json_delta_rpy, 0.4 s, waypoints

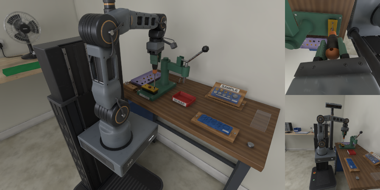R 66 334 1070, 0 0 -100, 11 -99 0, 31. Base. Camera 467 -342 1345, -50 69 -53, 81 58 -1

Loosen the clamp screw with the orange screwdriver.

{"arm": {"position": {"x": 0.2, "y": 0.0, "z": -2.4}, "rotation": {"roll": 0.2, "pitch": -0.2, "yaw": 56.1}, "grip": 0.01}}
